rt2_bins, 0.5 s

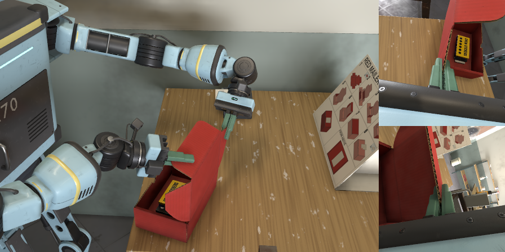R 560 28 239, 77 55 -33, 40 -1 92, 2. L 593 242 178, -6 -76 -65, -100 2 6, 2. Base. Camera 860 -729 917, -30 76 -58, 93 36 -1

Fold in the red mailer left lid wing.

0 126 128 121 128 57 129 255 128 128 128 128 128 128 255 128 128 128
